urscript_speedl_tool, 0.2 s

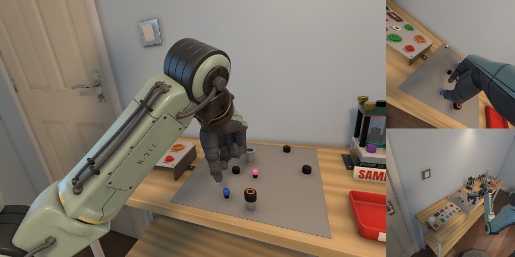R 33 256 406, -1 100 1, 41 0 91, 13, tips 20 33 148, 20 79 150, 8 52 89, -13 49 80. Camera 333, -4 35 93, 99 12 0

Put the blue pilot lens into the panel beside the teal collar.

speedl(in_tool([-0.034, -0.011, 0.095, 0.00, 0.00, 0.00]), a=5)
rq_move(226)
set_thumb([0.000, 0.000, 0.000])
set_index([0.000, 0.000, 0.000])
set_middle([0.000, 0.000, 0.000])
set_ring([0.000, 0.000, 0.000])
